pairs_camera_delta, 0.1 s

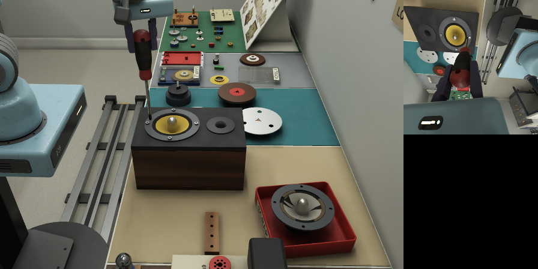R -129 -170 767, 3 83 56, -96 17 -21, 31. Base. Camera 641, -1 -80 -60

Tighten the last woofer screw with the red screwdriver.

position x=-6 y=+3 z=+6 rotation rx=+0.0 ry=-0.1 rz=+0.1 grip=-31 | base forward=+0 left=+0 turn_left=+0.0
